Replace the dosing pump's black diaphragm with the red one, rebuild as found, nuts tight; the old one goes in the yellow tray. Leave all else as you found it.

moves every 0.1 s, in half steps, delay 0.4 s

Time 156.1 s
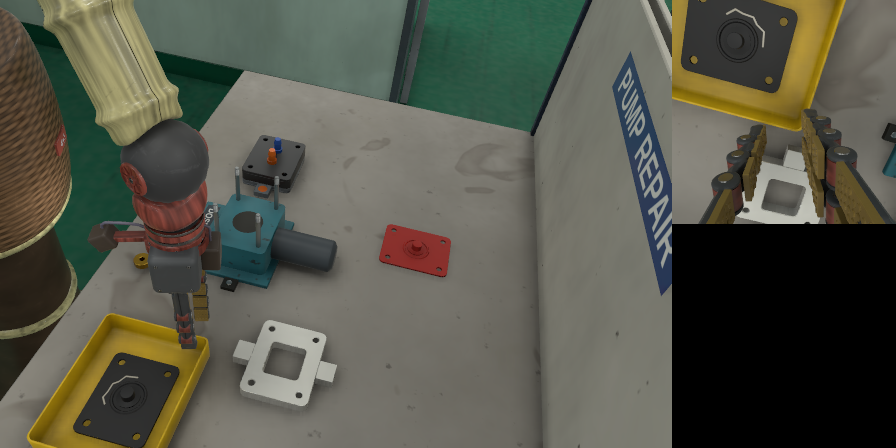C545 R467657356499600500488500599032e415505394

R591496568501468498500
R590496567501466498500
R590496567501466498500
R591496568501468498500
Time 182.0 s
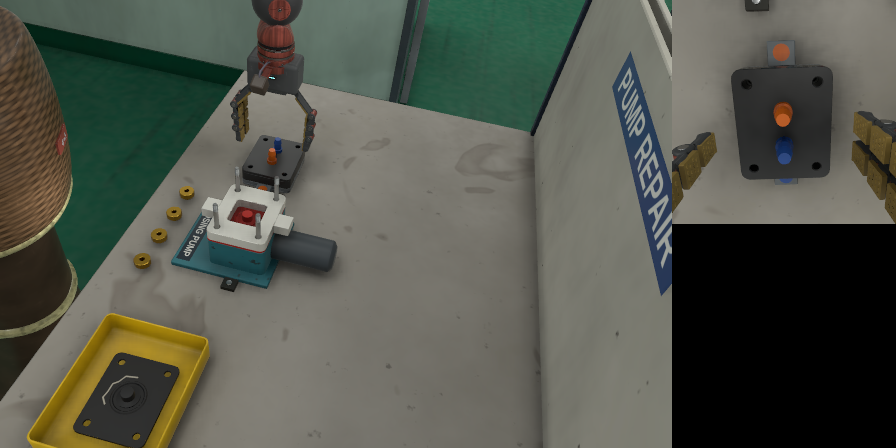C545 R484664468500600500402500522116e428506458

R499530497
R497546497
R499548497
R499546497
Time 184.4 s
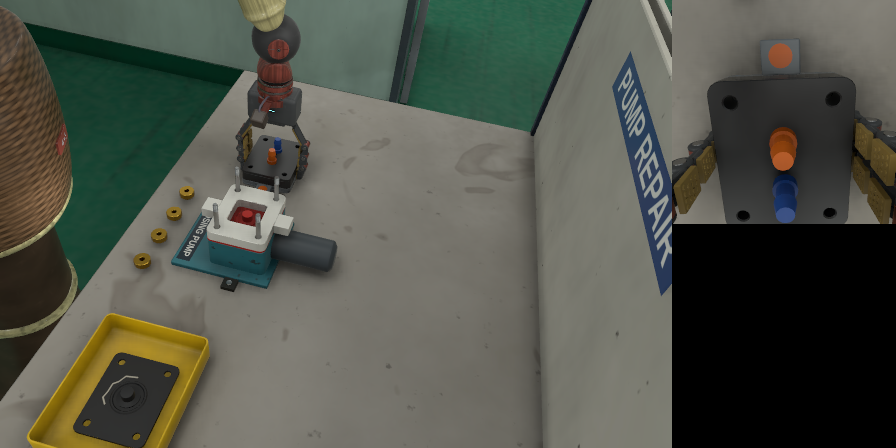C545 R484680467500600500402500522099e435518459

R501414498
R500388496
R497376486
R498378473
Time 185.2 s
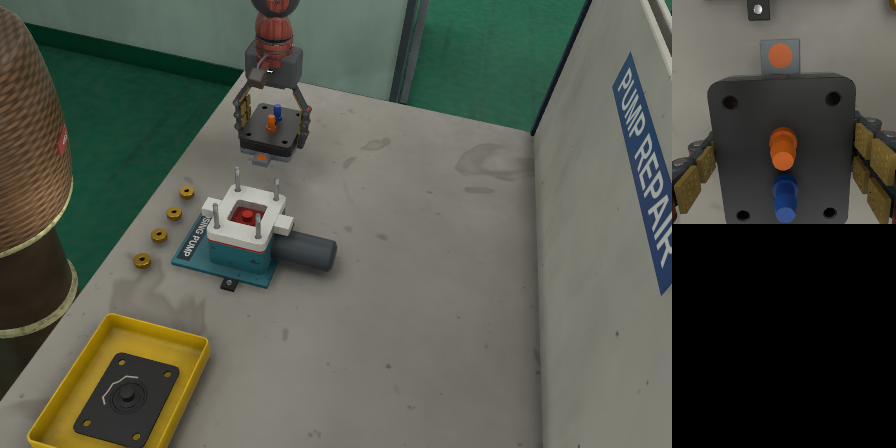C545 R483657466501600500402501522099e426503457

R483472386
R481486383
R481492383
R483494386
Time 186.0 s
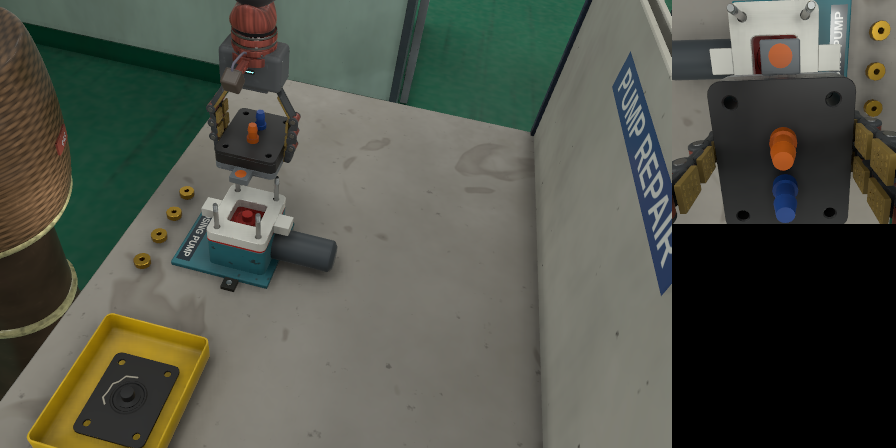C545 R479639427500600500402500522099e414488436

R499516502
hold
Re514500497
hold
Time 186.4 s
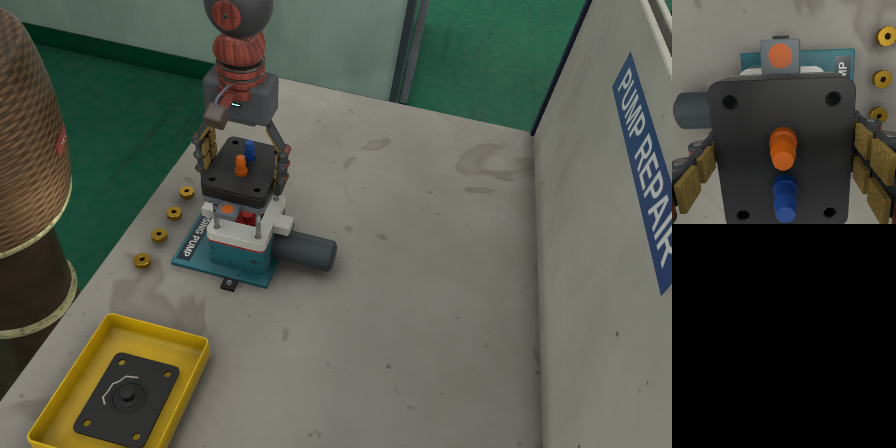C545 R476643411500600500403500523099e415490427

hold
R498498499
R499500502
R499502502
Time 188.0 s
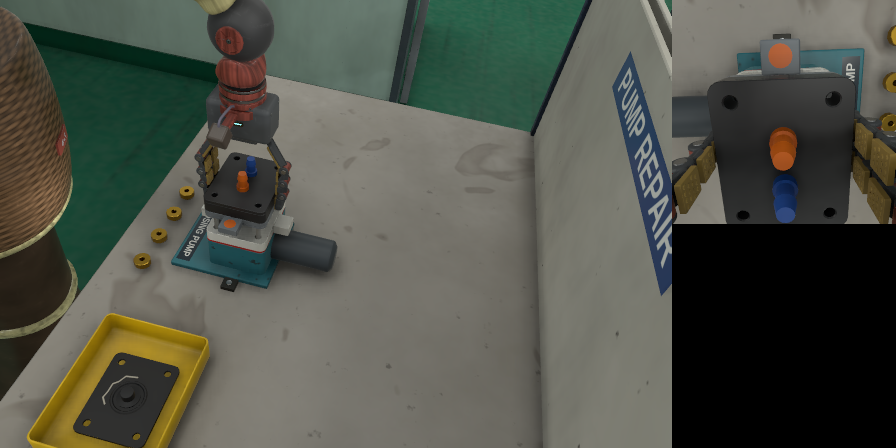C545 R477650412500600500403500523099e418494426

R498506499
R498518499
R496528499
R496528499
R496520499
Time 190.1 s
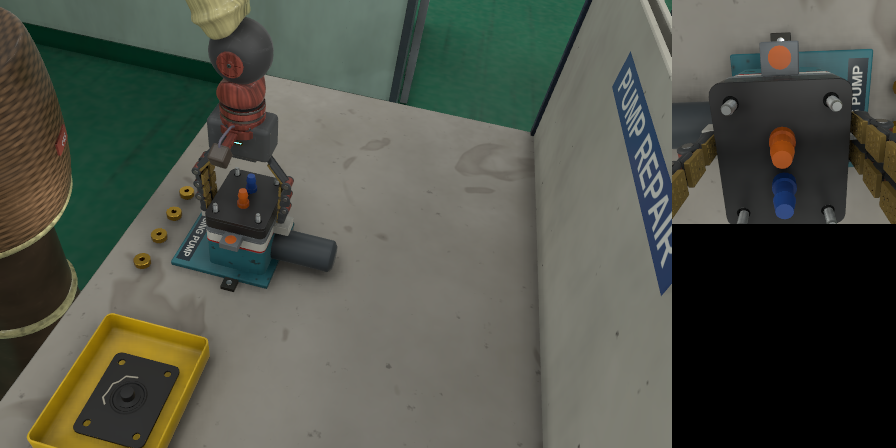C545 R477656412500600500403500523111e422499425

R476448495500500500460
R451468487499500502460
R424484481
R404494475500500500460
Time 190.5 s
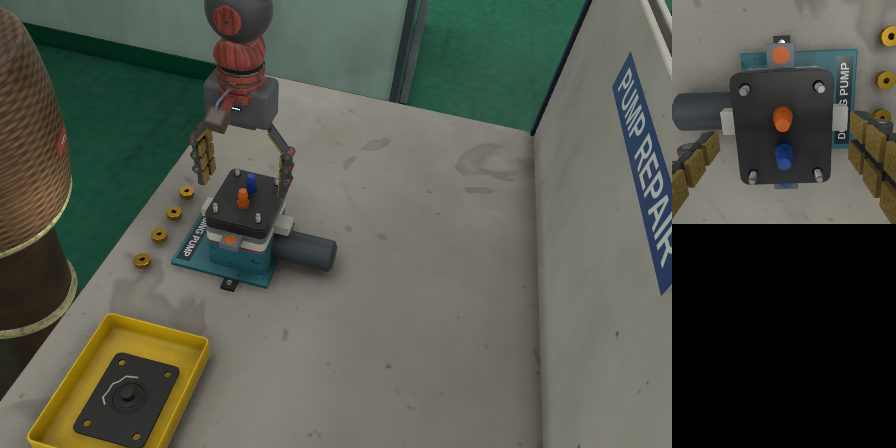C545 R476640412501600500403501523111e413488427

R394504474502502501460
R392514473500502500460
R401532474499500502460
R412552478499500502467
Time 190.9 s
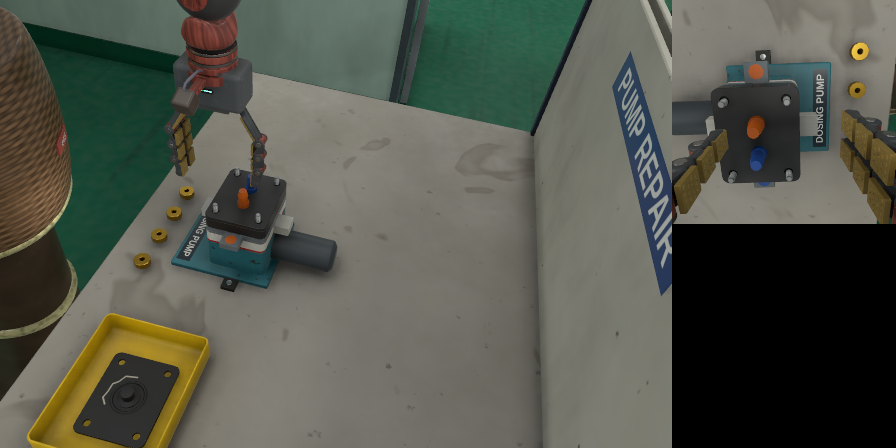C545 R463636408501600500403501523091e403482426

R432574482
R449590487499502502500
R468600494
R484598498
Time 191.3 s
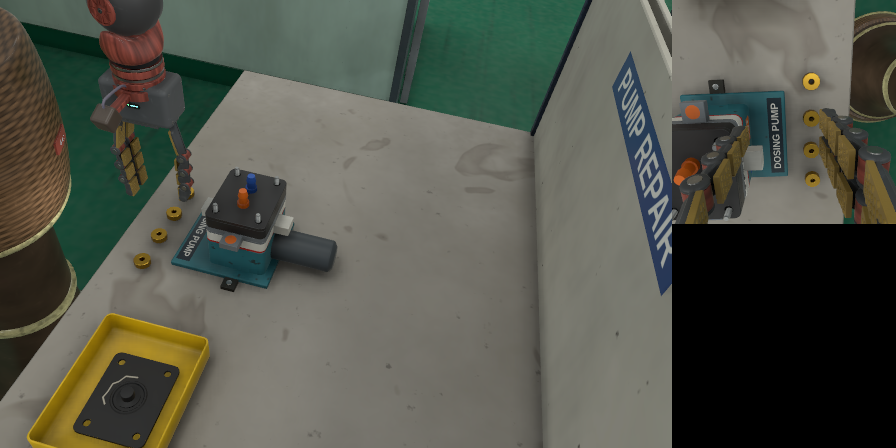C545 R442643402501600500403501523055e397481421

R491576501
R496550500
R497522501
hold
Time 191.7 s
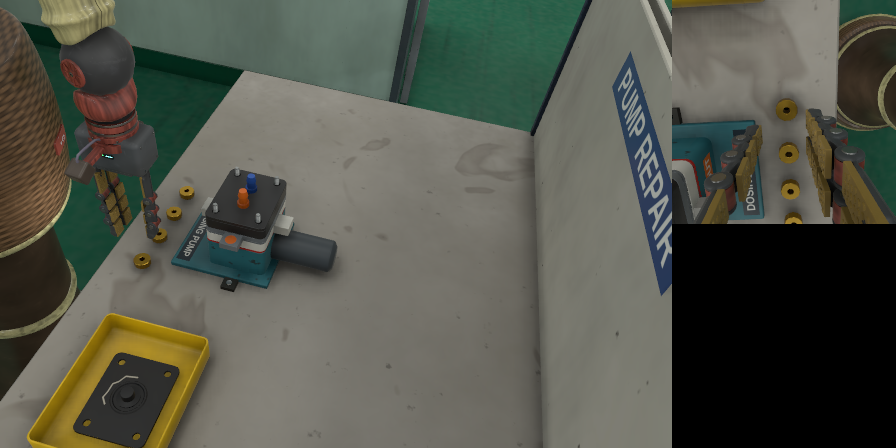C545 R435663400500600501403499524040e407495413

Re513502501
hold
R499498502
R499500502
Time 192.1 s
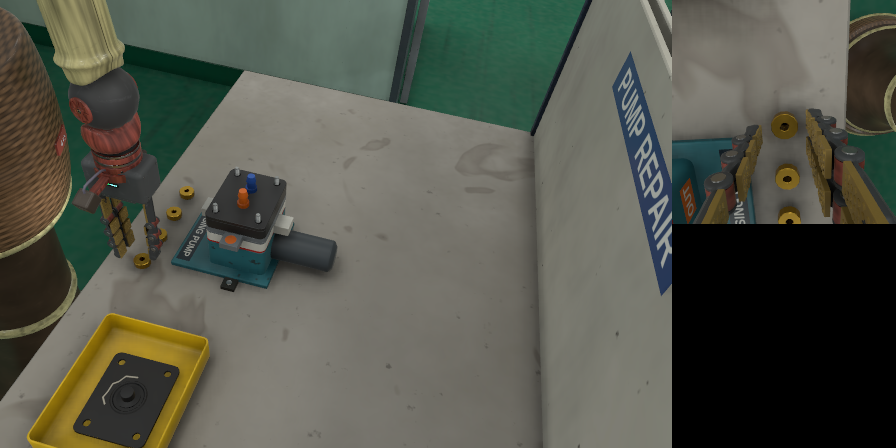C545 R435671400500600500403500524040e411500411

R497512501500504500500
R497526501
R497526501498504499500
R499518502
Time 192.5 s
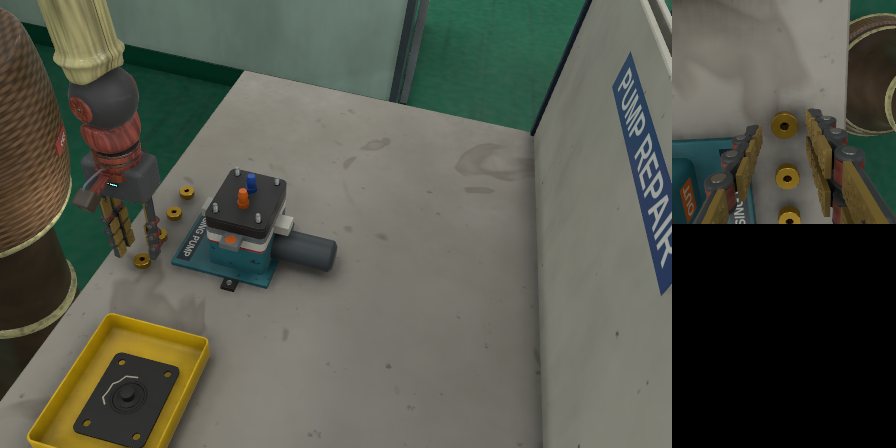C545 R435671400500600500403500524040e412500411

R497514501
R497512501
R497506501
R497500501
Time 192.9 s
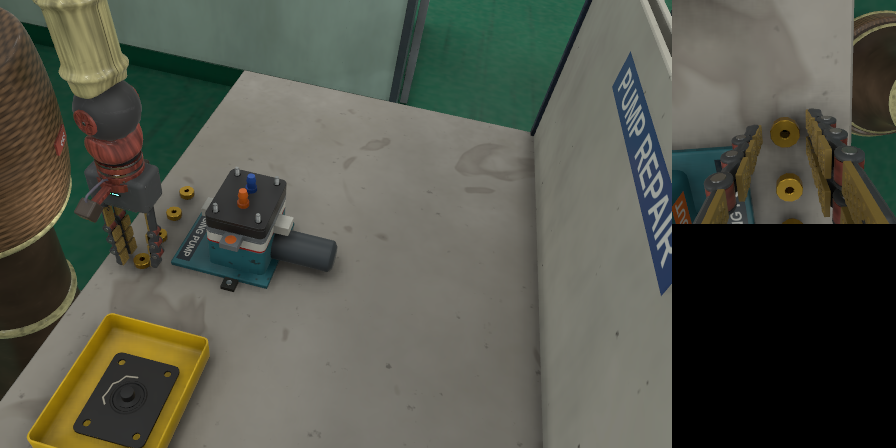C545 R435676400500600500404500527040e415505410

hold
R497496501500500500474
hold
hold
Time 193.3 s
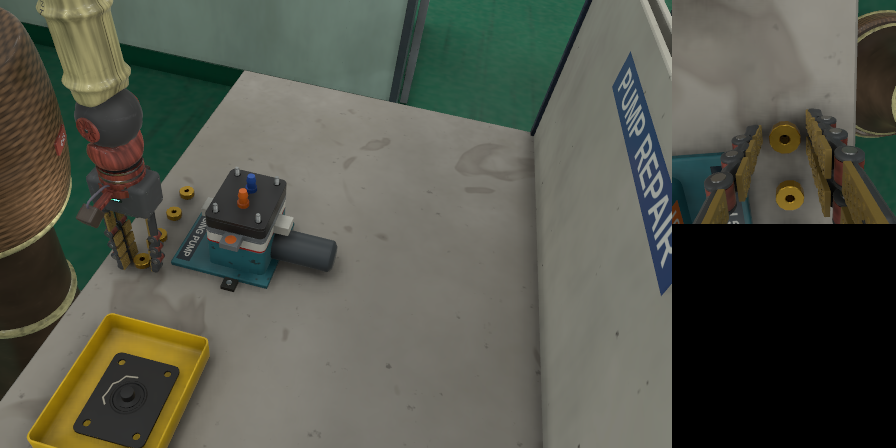C545 R435678400500600500404500527040e416507409

hold
hold
hold
hold
hold
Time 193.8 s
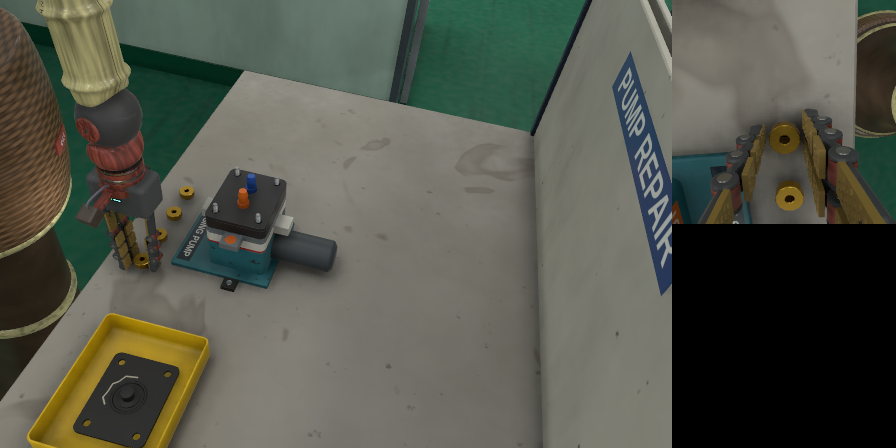C545 R435678400500600500404500527030e416507409

hold
hold
hold
hold
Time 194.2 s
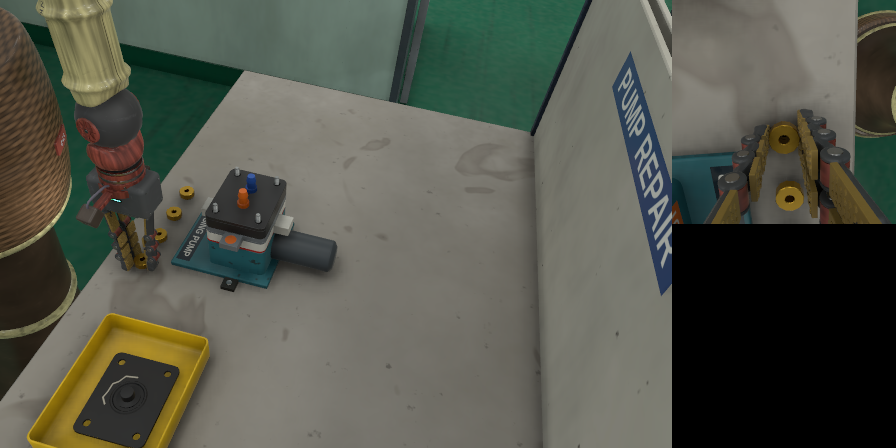C545 R435678400500600500404500527025e416507409

hold
hold
R498496506
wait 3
R497478501
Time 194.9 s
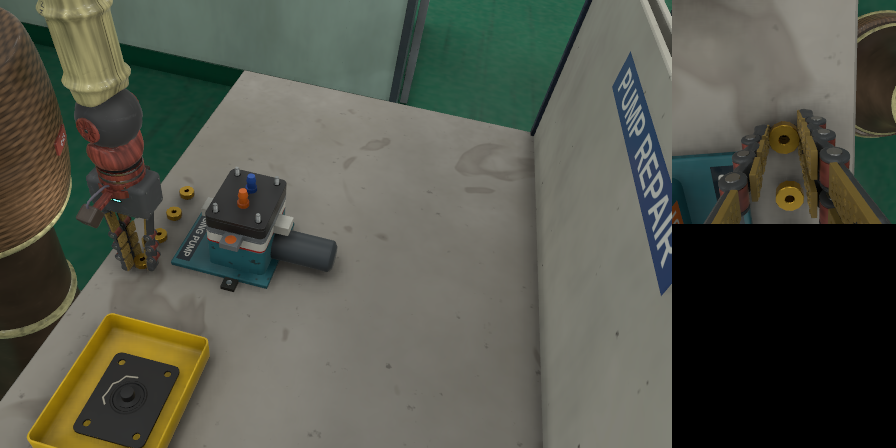C545 R435678400500600500404500527025e416507409

R497456501501498498500
R497428501501486498500
R499408502500472500500
R506394502499466502500
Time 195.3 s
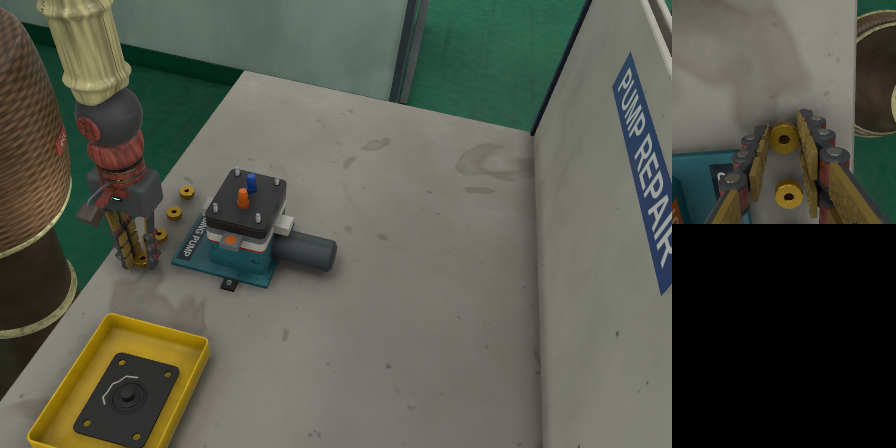C545 R435677400500600500404500527025e415506410

R512392503501466503500
R528398505502466501500
R545408507502464501500
R565424509500464500500
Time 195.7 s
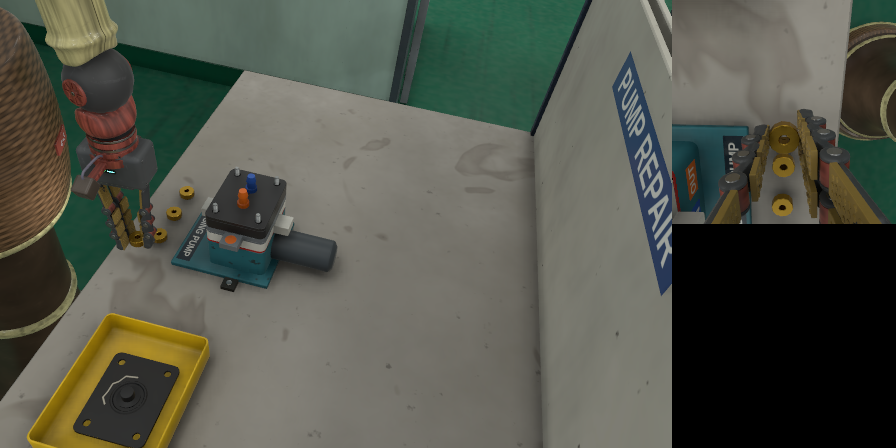C545 R435660400501600499401501511025e405491415

R582442511500466500500
R590464512500466500500
R593480511500466500500
R576498508501466498500
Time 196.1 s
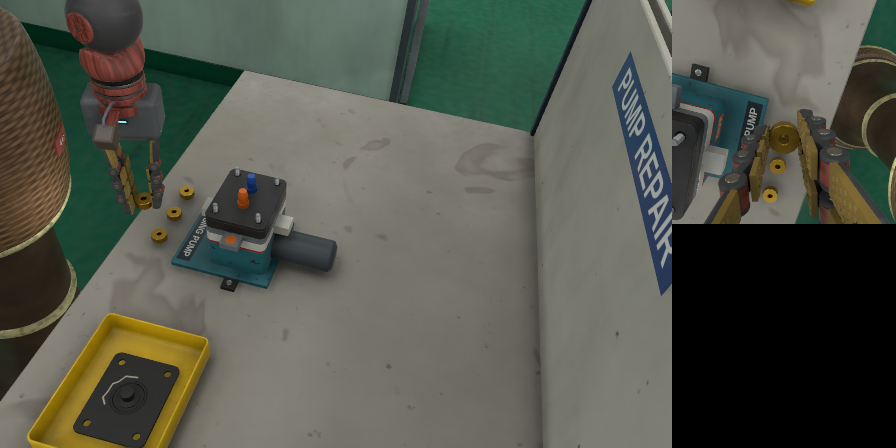C545 R444641402501600500401500486025e397480422

R555514509501466498500
R526524504501466498500
R507526503501468498500
R496518500501480498500
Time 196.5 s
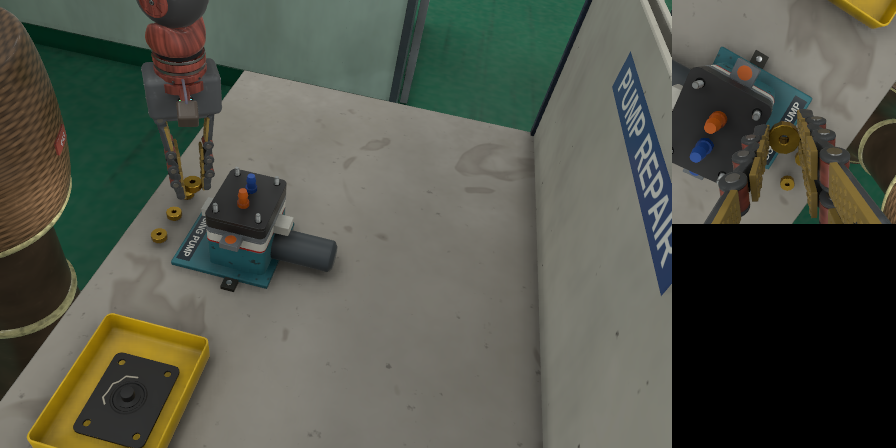C545 R462637404499600500407499462025e405482424

R496504500499492497500
hold
R499496502500500500500
R499498502
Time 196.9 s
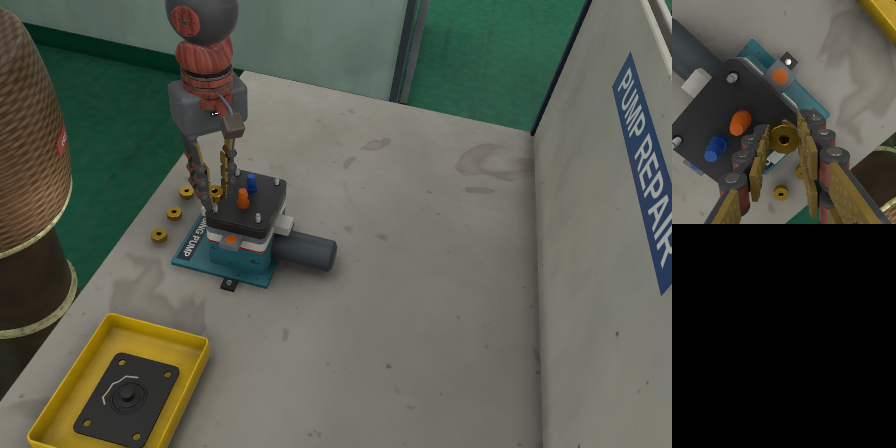C545 R466642405500600500418500443025e409487423

hold
R497498501500498500500
R497500501500484500500
R497504501500470500500
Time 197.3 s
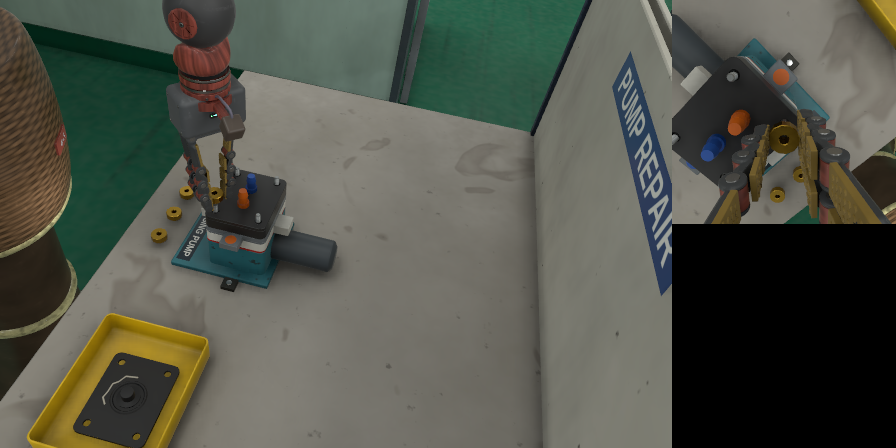C545 R466642405500600500418500443025e410487423

R497506501500464500500
R497506501500462500500
R497506501501462498500
R497508503499464497500
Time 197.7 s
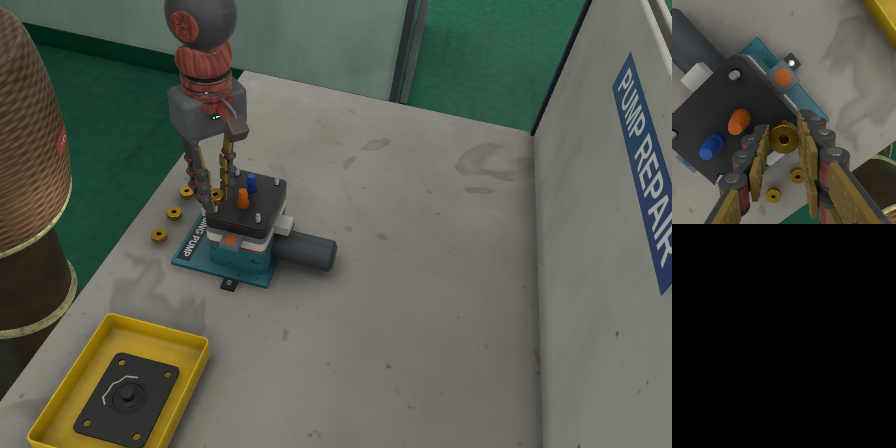C545 R466643404500600500425500434025e410487423

R497508503498478499500
R497506503500492500500
R497502501
hold
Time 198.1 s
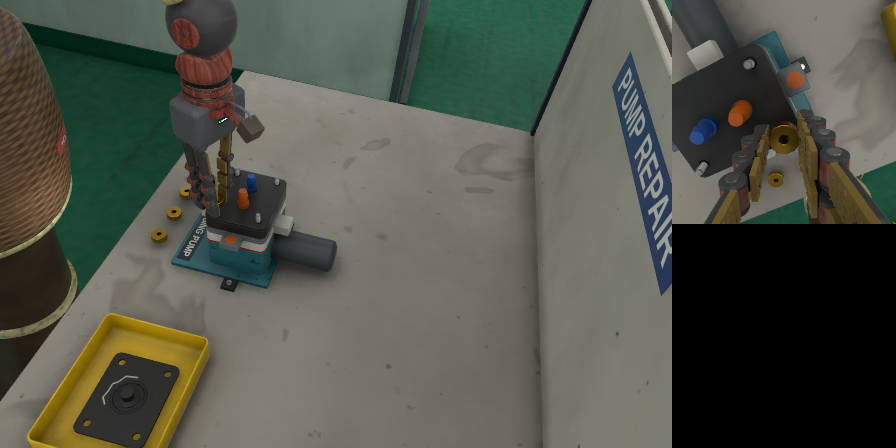C545 R466645404500600500445500417025e411488422

hold
R497500501500546500500
R497500501500592500500
R497500501500614500500
R497500501500616500500
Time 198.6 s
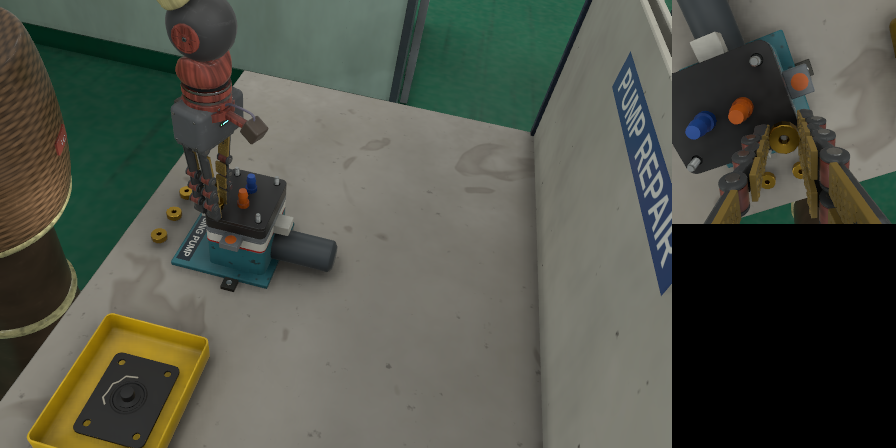C545 R466646405500600500448500415025e412489422

R497500501500616500500
R497500501500618500500
R497500501500618500500
R497500503500616500500
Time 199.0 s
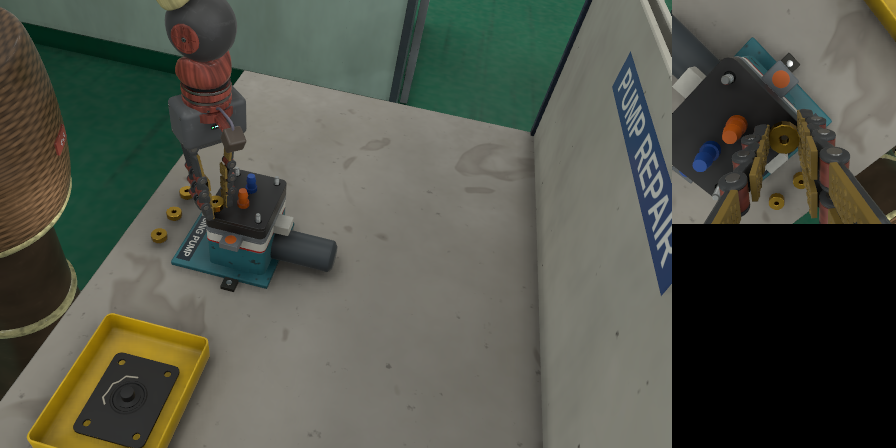C545 R466647404500600500413500451025e412489422

R497500503500616500500
R497500503500618500500
R499500504500618500500
R499500504500616500500
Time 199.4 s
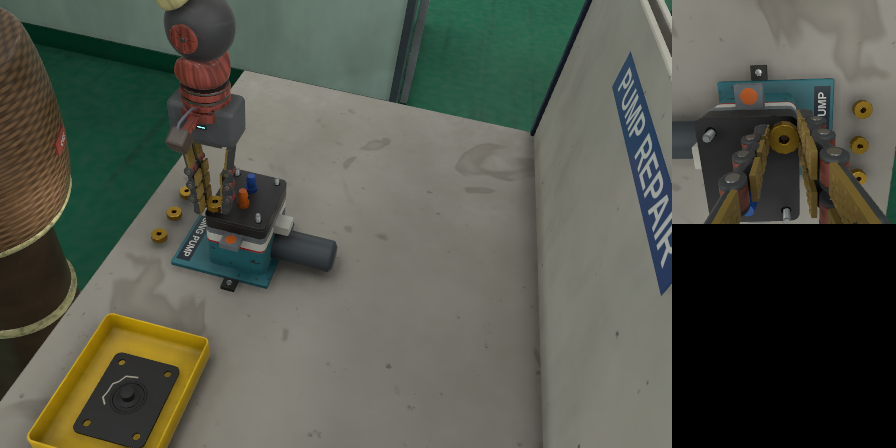C545 R466647404500600500409500542025e412489422

R499500502500616500500
R499500502500616500500
R499500502500618500500
R499500502500618500500
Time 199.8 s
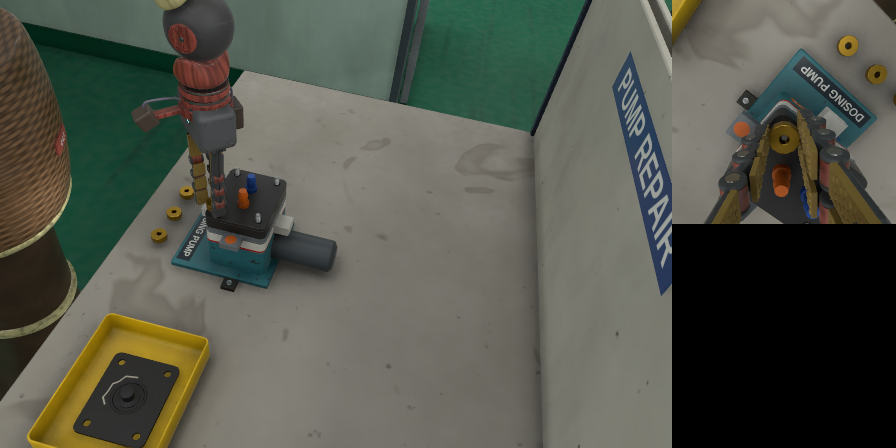C545 R465647405500600500470500595025e412489422

R499500502500616500500
R499500502500616500500
R499500502500618500500
R500500500500618500500
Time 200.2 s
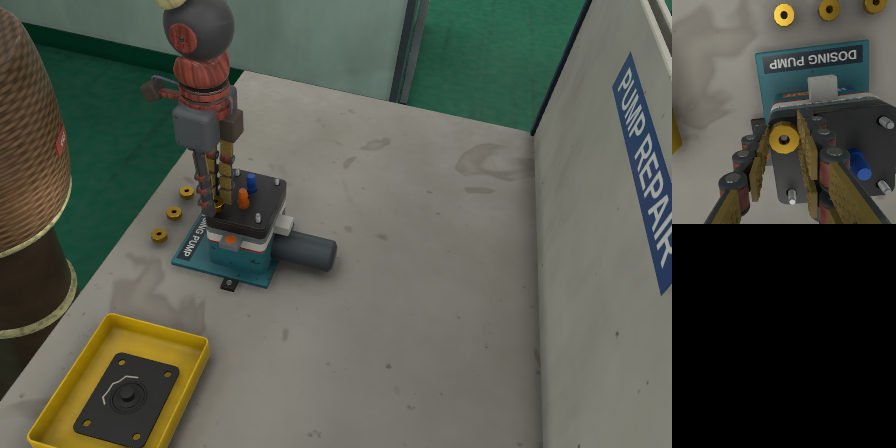C545 R465647405500600500550500587025e412489422

R500500500500616500500
R500500500500616500500
R500500500500616500500
R500500500500618500500
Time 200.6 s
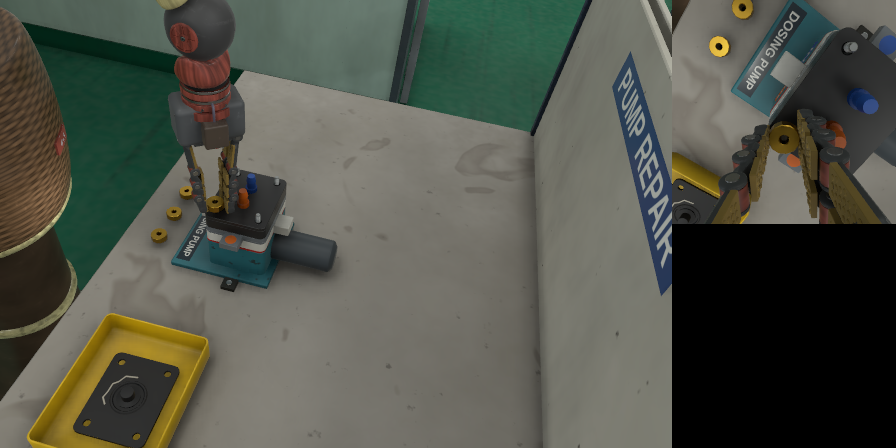C545 R466647405500600500598500521025e412489423

R498500499500618500500
R498500499500616500500
R498500499500616500500
R498500499500610500510
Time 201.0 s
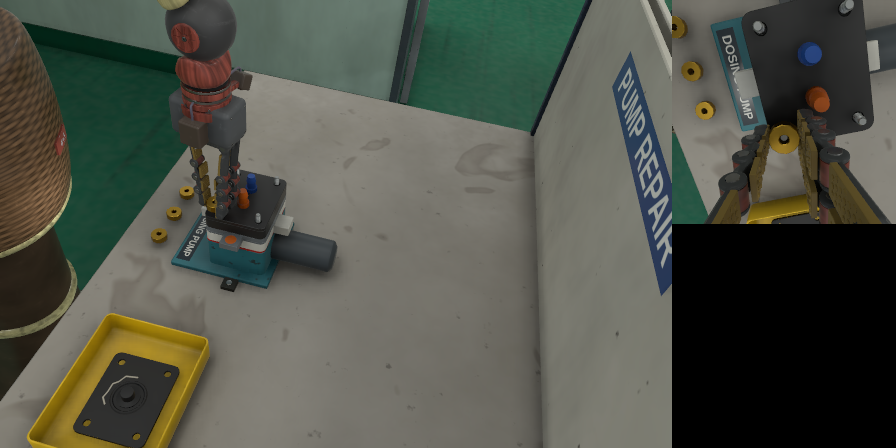C545 R466647405500600500582500442025e412489423

R498500499500570500507
R497500501500528500500
hold
hold
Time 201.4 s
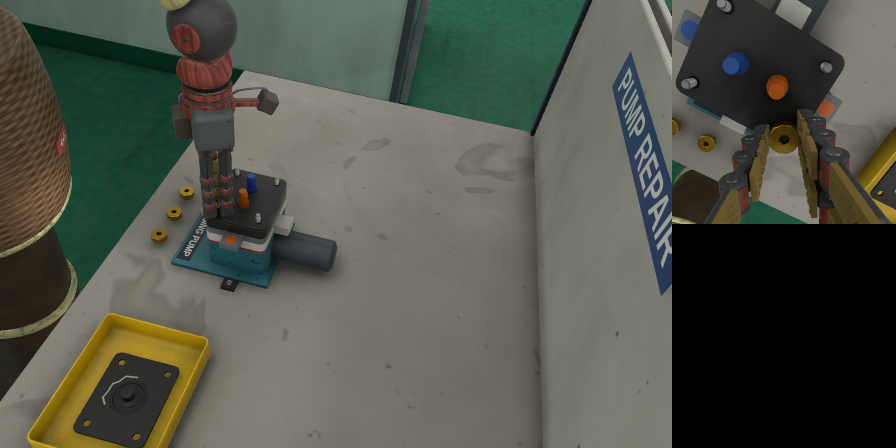C545 R466647405500600500512500401025e412489422

hold
hold
hold
R497496501
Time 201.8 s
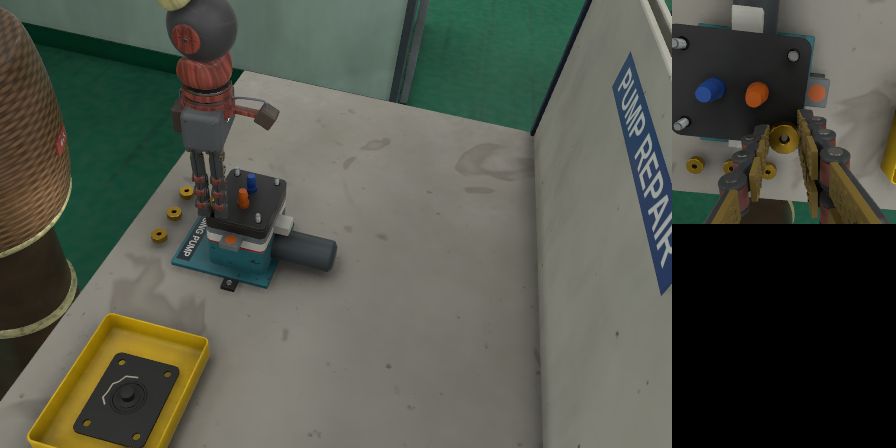C545 R466647405500600500491500400029e412490422

hold
hold
R497496501500454500500
R497496501500408500500
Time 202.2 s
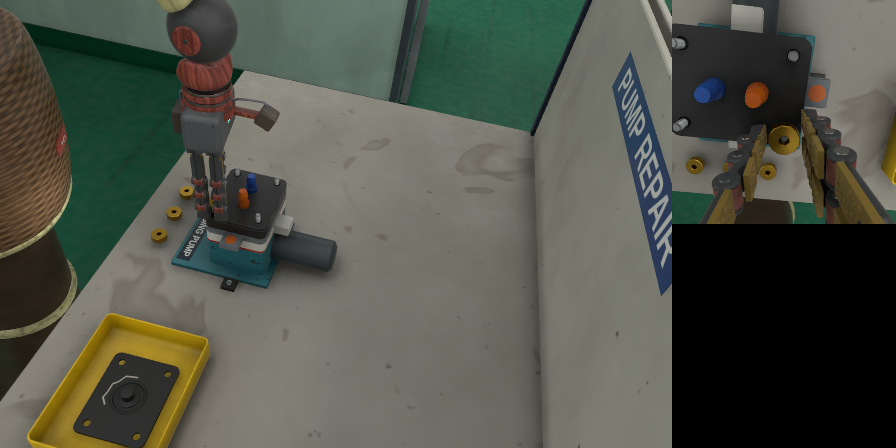C545 R466647405500600500491500400032e412490422

R497496501500386500500
R497496501501386498500
R497496501501384498500
R497496501500384500500
R497496501500384500500
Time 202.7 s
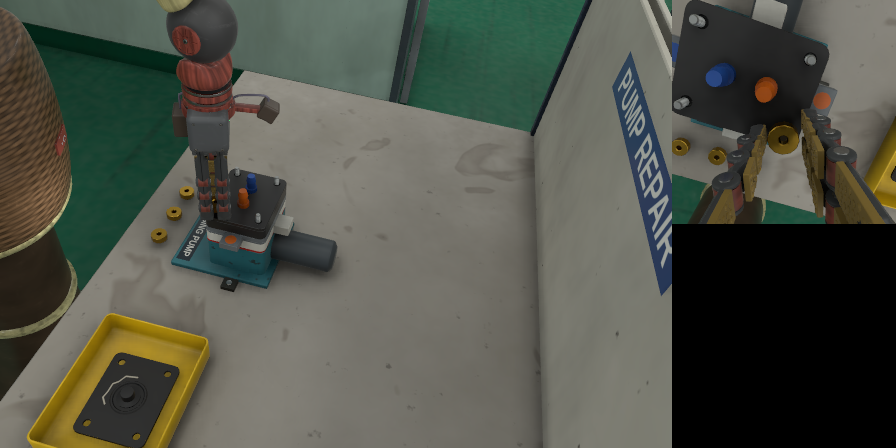C545 R466647405500600500533500405032e412490422

R497496501500386500500
R497496501500386500500
R497496501500386500500
R497496501500384500500
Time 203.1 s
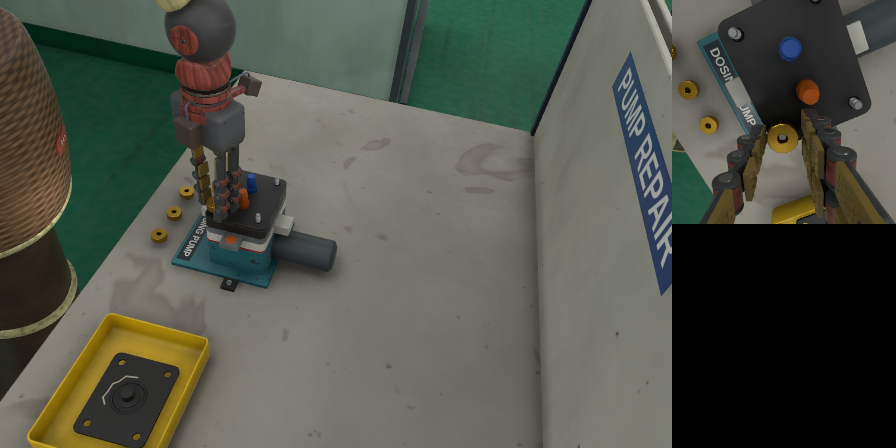C545 R466647405500600500592500461032e412490422

R497496501500384500500
R497496501500386500500
R497496501501386498500
R497496501501384498500
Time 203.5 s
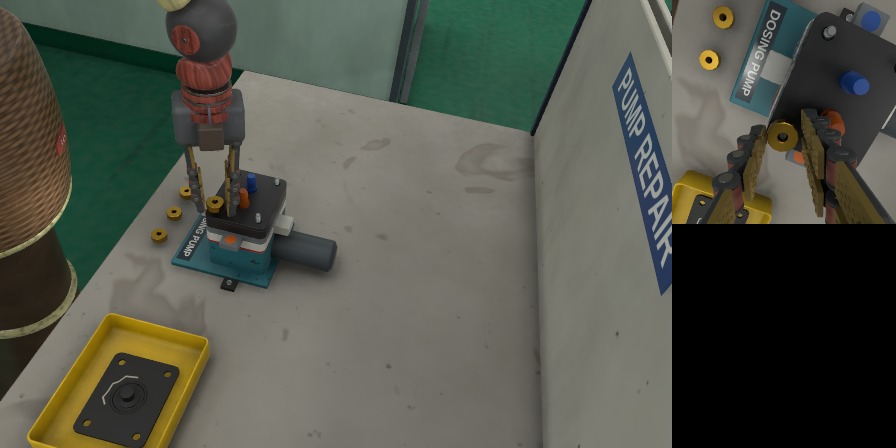C545 R466647405500600500591500541032e412490422

R497496501500384500500
R497496501500386500500
R499496502500386500500
R497496501498386499500
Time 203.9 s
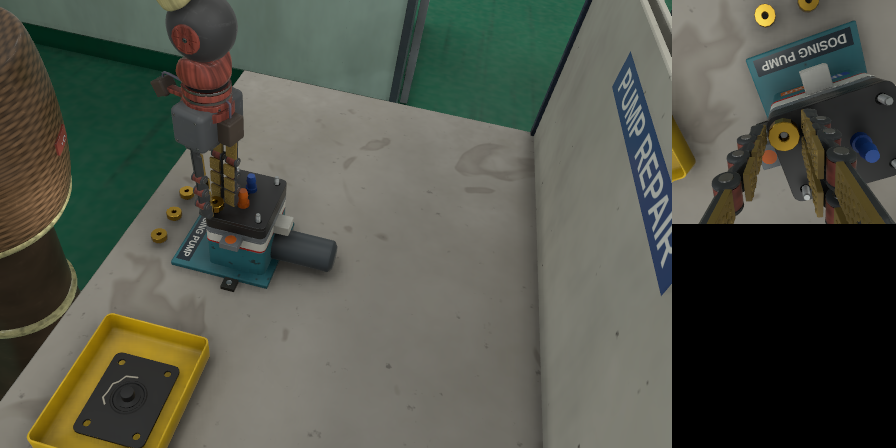C545 R466647405500600500531500595032e412489422

R497496501498384499500
R497496503500384500500
R499496504500386500500
R499496502501386498500
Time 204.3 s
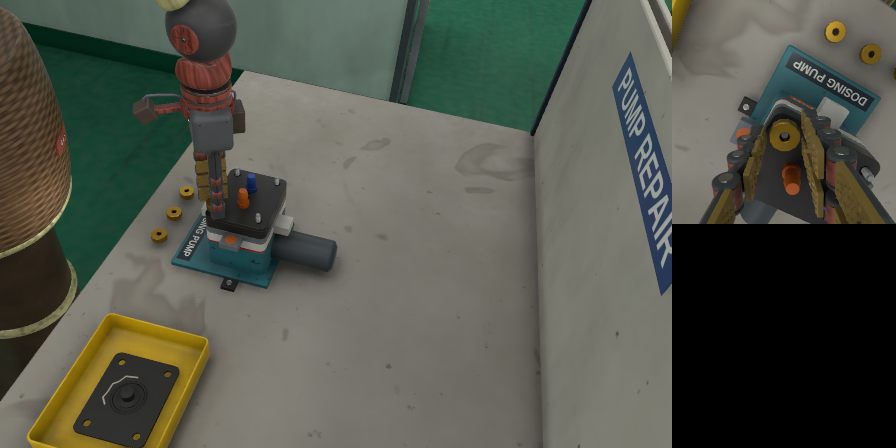C545 R466647405500600500450500587032e412489422

R497496501501384498500
R497496501500384500500
R497496501500386500487
R497496501500386500500
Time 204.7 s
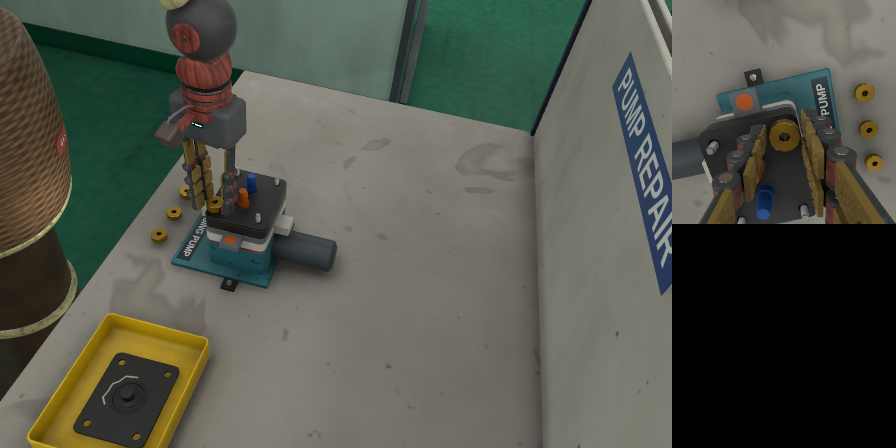C545 R466646405500600500405500532032e412489423

R497496503500392500500
R497496503500430500500
hold
hold
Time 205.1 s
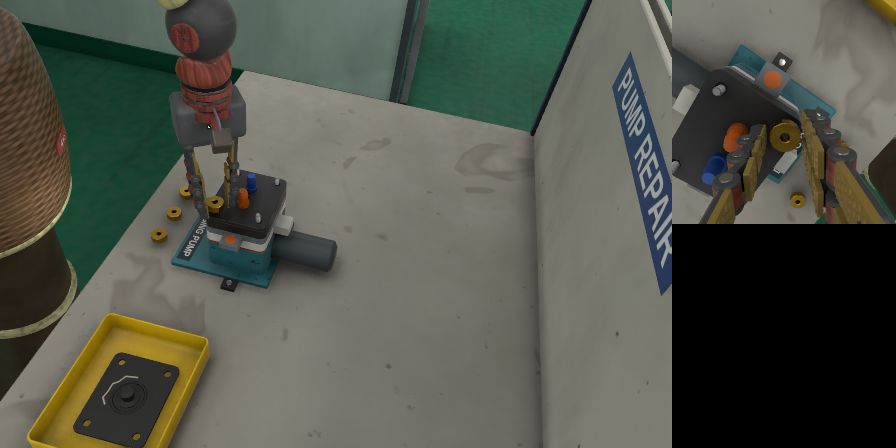C545 R466646405500600500418500442032e411489422

R497496501500500500493
hold
hold
R497496501500546500500
